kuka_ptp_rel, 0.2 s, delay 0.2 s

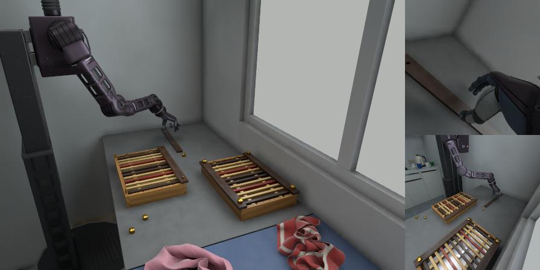R joints 22 2 -38 70 -14 -61 51, 520 -17 57, -1 0 -100, 99 -15 -1, 42, tips 13 12 105, 20 66 106, 6 66 105, -9 34 55, -18 32 50. Torso joints 850. Base. Camera -52 -1330 614, 47 80 -38, 86 -51 -1

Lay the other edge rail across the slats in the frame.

GRIP(41.5)
